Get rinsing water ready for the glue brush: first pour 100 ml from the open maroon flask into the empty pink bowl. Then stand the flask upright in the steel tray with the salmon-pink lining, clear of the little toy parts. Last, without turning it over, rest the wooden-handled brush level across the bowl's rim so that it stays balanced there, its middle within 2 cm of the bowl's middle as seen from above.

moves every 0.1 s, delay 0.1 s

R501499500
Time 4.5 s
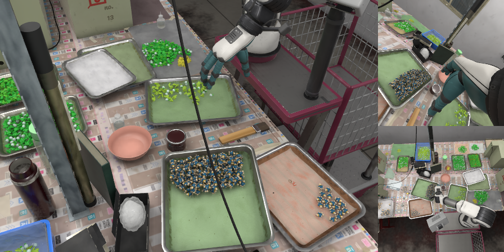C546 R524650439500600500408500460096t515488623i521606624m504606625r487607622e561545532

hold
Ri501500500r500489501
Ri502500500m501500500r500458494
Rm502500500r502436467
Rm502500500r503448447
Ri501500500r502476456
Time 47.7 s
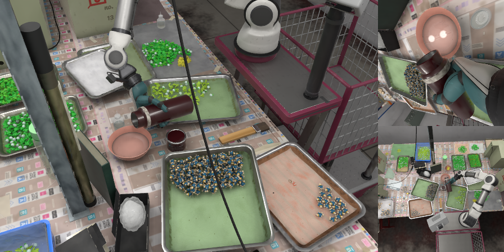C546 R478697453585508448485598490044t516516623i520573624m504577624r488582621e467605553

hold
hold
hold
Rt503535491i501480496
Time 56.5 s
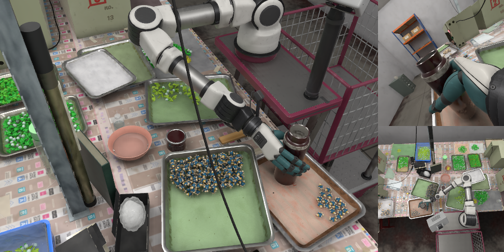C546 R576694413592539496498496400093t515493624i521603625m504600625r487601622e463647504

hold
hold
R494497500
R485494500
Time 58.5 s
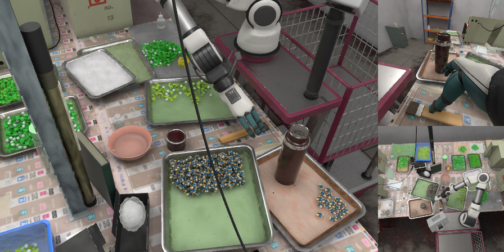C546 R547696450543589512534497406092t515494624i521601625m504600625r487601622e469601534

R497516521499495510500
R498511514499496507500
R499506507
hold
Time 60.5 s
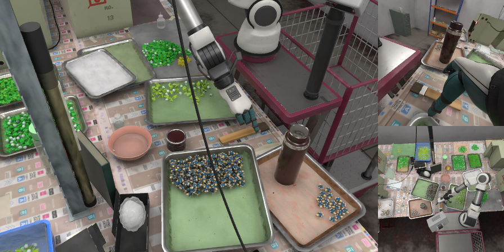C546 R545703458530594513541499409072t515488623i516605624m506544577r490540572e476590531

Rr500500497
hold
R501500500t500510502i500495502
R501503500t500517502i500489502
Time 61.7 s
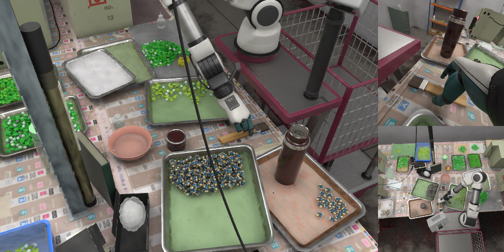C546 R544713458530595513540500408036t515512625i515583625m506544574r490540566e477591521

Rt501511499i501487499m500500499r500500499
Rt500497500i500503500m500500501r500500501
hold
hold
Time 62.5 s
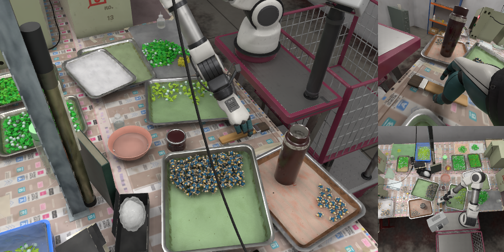C546 R544715458530595513540500408026t515518624i515575625m506544574r490540566e477592519

R501505500t500498500i500502500m500500501r500500501
R501504500
R501504500
R501504500
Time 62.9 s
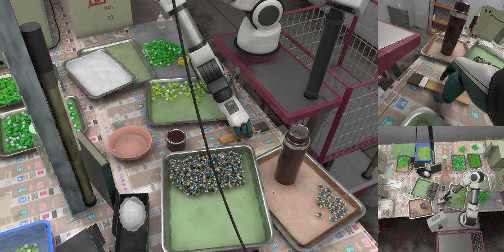C546 R544717458530595513540500408026t515519624i515576625m506544575r490540566e477593517

R501504500
R501504500
R501504500
R501499500
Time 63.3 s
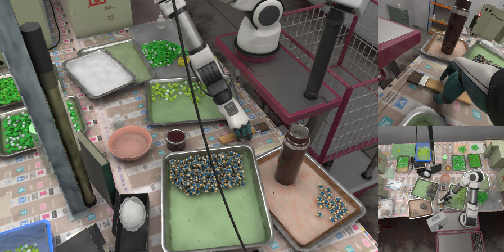C546 R544719458530595513540500408028t515517624i515576625m506544575r490540567e477594515

hold
hold
hold
hold
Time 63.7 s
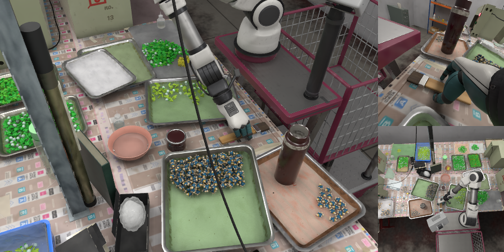C546 R544719458530595513540500408028t515517624i515576625m506544575r490540567e477594515

hold
Rt500504500i500497500
Rt500505500i500496500
Rt500505500
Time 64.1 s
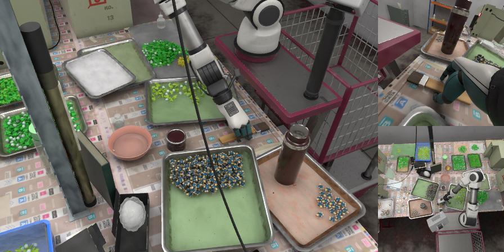C546 R544719458530595513540500408026t515518624i515575625m506544575r490540567e477594515

R501498500t500505500i500496500
Ri500496500
R501499500t500504500
Rt500504500i500496500
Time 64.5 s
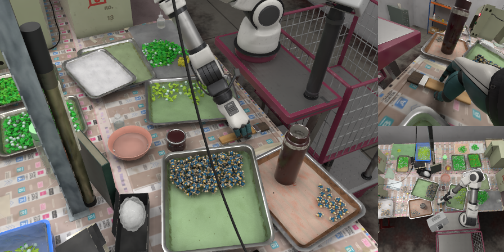C546 R544719458530595513540500408018t515524624i515570625m506544575r490540567e477594515

Rt500504500
Rt500504500i500497500
Rt500502500i500498500m500500499r500500499
Rt500508498i501492498m500500497r500500498
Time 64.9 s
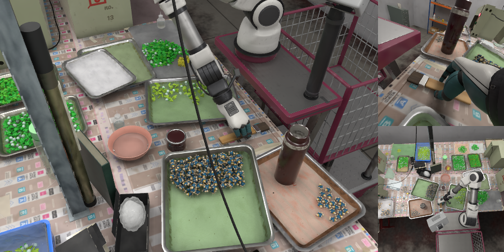C546 R544719458530595513540500408015t515526625i515569625m506544575r490540567e477594515

Rt501515496i502486496r500500497
Rt501517495i502484495m500500497r500500497
Ri502484495m500500497r500500497
Rt501517495m500500497r500500497
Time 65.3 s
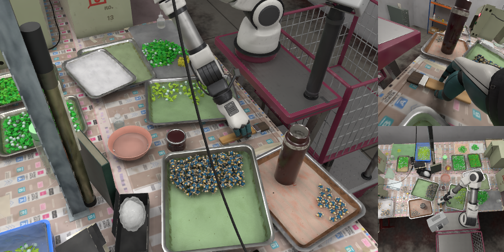C546 R544719458530595513540500408013t515528624i516567625m506544571r490540563e477594515

Rm500500497r500500497
Rm500500497r500500497
hold
Rt502516495m500500497r500501497
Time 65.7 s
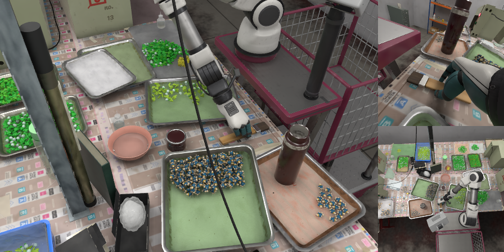C546 R544719458530595513540500408013t515528624i516567625m506544567r490540560e477594515

hold
R500493500m500500497r500501498
R499486500
R497476499m500501498r500501499
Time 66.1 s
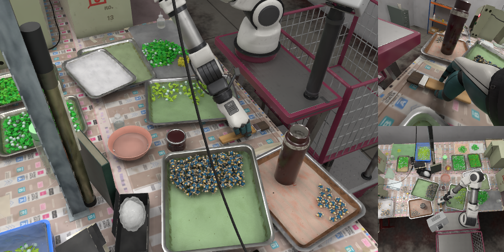C546 R544717458530595513540500408013t515528624i516567625m506544564r490541557e477594516

R495467499
R485462497500502499500
R474464495
R462475493500503500500
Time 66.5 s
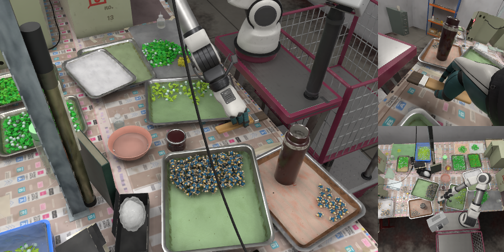C546 R539704457530595512539500408013t515528624i516567625m506545563r490542556e475592532

R453487492500504500500
R451496491500505499500
R451499491500504500500
R450500491501504500500
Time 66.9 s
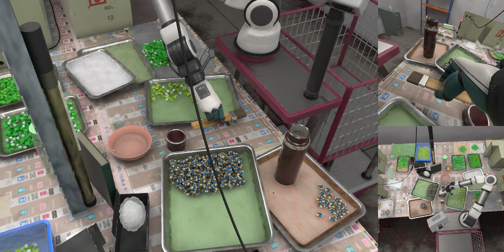C546 R519699453531594510533499406013t515528624i516567625m506545563r490542556e468603551

R450500490501505500500
R451499491500505501500
R451499491500504501500e493521508
R451499491500504500500
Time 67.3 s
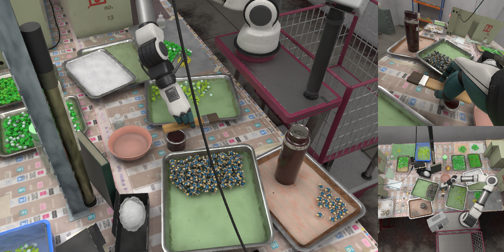C546 R497699449532594509527500404013t515528624i516567625m506545563r490542556e465612557

R449500490500505500500
R450499490500505501500
R451499491500504501500
R451500491500504501500e494518493
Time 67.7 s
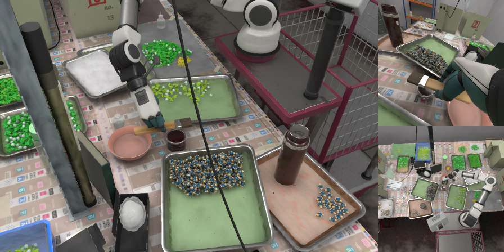C546 R475699445533594507520500402013t515528624i516567625m506545563r490542556e462621558

R453503491500504501500e494520491
R461508493500503501500
R469514494500502500500
R479515495
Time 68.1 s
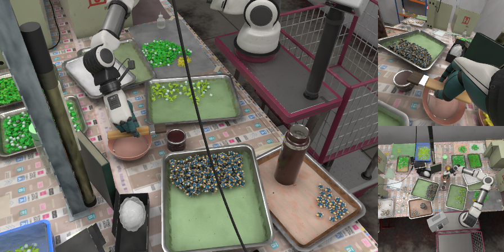C546 R455702442533594505515500401013t515528624i516567625m506545563r490542556e459629555

R487513497
R494508499
R499502499
hold
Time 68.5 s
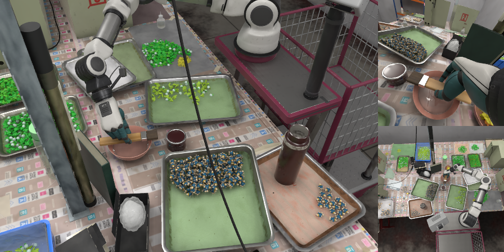C546 R450707441533594505515500401013t515528624i516567625m506545563r490542556e458634552

hold
hold
R501499500
R502501499
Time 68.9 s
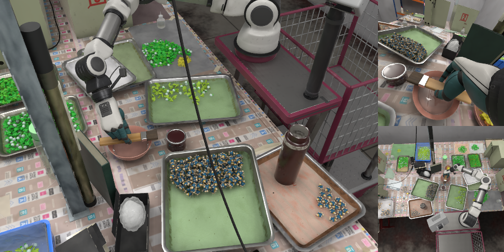C546 R450707441533594505515500401013t515528624i516567625m506545563r490542556e458634551

R502503499t503516496r500501499
R502503499
R501503499
R501502499
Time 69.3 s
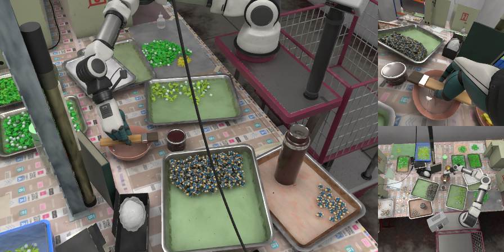C546 R450709441533594505515500401013t516528624i516567625m506545563r490543555e458635551

R501498500
hold
hold
hold
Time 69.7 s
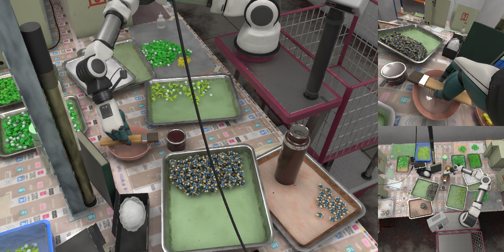C546 R450709441533594505515500401013t517527624i516567625m506545563r490543555e458635551

hold
Rt500517495i501485496
Rt500512497i501489498
Rt500504499i500497499
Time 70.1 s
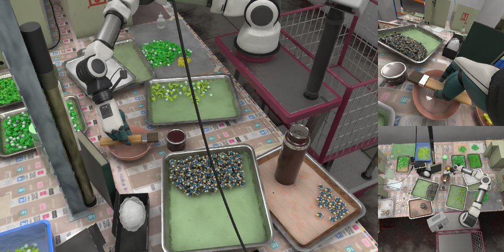C546 R450709441533594505515500401013t516527624i515567625m506545563r490543555e458635551

Rt501498500i501501500
Rt501496500i501503500
Rt501493500i501505500m500500501r500500501
Rt499488500i500511500m500499505r500498505
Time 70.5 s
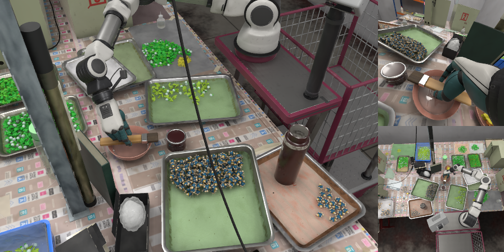C546 R450709441533594505515500401018t517525624i516570625m506545563r490543555e458635551

Rt498491500i499508500m500500506r500499505
Rt498495500m500500506r500499505
Rm500500506r500499505
Rm500499505r500499505
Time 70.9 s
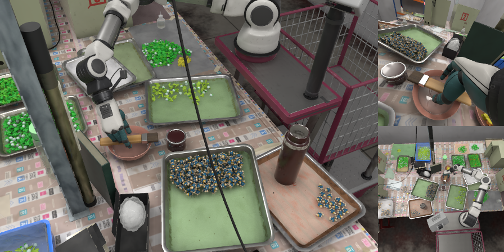C546 R450709441533594505515500401031t515515624i515578625m506544569r490542561e458635551

R502497499r500499504
R502492499m500500502
R502485500
R503476502
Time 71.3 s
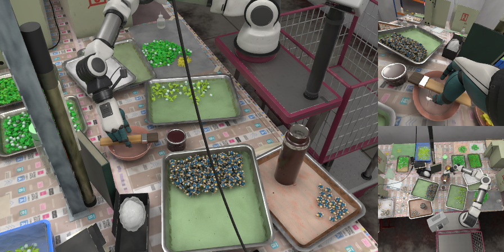C546 R450707441533594505515500401031t515515624i515578625m506544574r490540566e458634551

R506468504
R512464509
R517461514
R521462518e511474523
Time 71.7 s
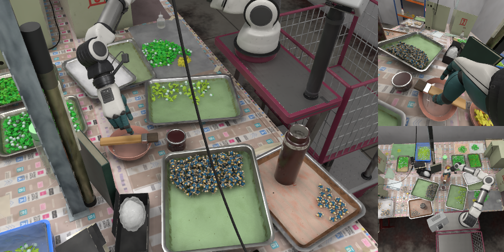C546 R454694444533594505515500401031t515515624i515578625m506544574r490540566e460626555

R523464519e512476524
R522468517e512478521
R518475513e510483516
R514481510e508488512
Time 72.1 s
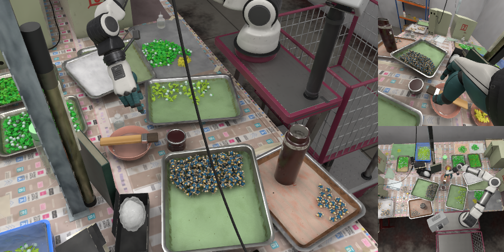C546 R463680451532594505515500401031t515515624i515578625m506544574r490540566e465614564

R510486507e505492508
Re502497504
R502497501
hold
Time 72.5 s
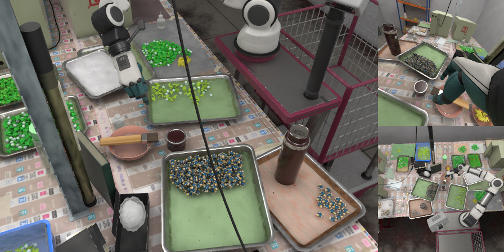C546 R465675454533594505515500401031t515515624i515578625m506544574r490540566e468610568

hold
hold
hold
hold
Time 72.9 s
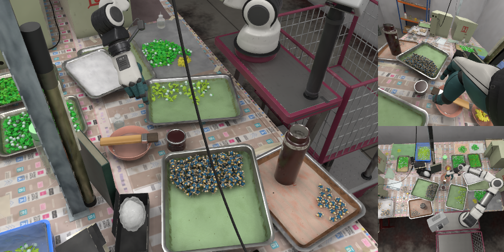C546 R465675454533594505515500401031t515515624i515578625m506544574r490540566e468610568

hold
hold
hold
hold
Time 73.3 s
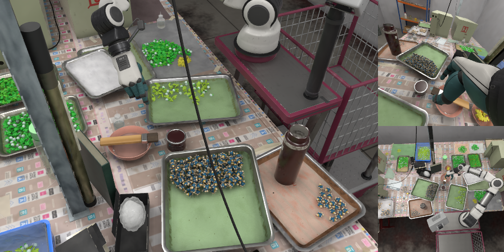C546 R465675454533594505515500401031t515515624i515578625m506544574r490540566e468610568

hold
hold
hold
hold
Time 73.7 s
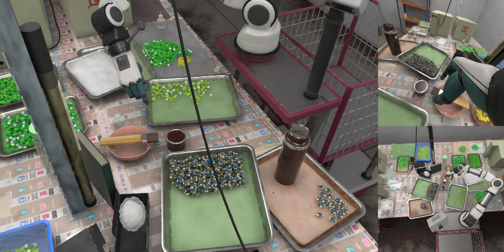C546 R465675454533594505515500401031t515515624i515578625m506544574r490540566e468610568

hold
hold
hold
hold
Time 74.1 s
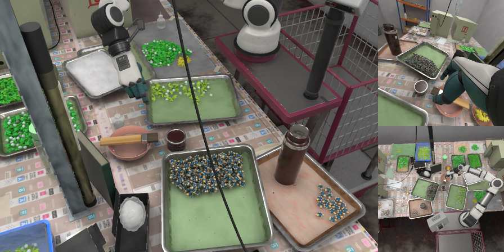C546 R465675454533594505515500401031t515515624i515578625m506544574r490540566e468610568

done
